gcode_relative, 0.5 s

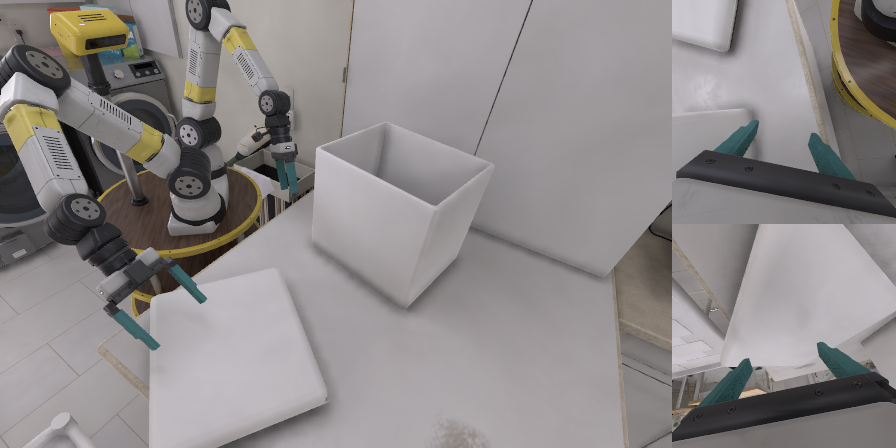R 103 -656 127, 59 -45 -68, 63 77 4, 110. L 377 -182 122, 11 -39 -91, -24 88 -41, 85. Camera 280 -1104 710, 22 75 -62, 97 -22 8

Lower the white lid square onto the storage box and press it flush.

T1 G91 G1 X-58.3 Y-20.7 Z-0.1 A10.1 B-11.6 C-11.7 S110.0
T2 G91 G1 X-49.9 Y-106.6 Z-11.9 A-9.1 B-11.4 C-11.4 S85.0
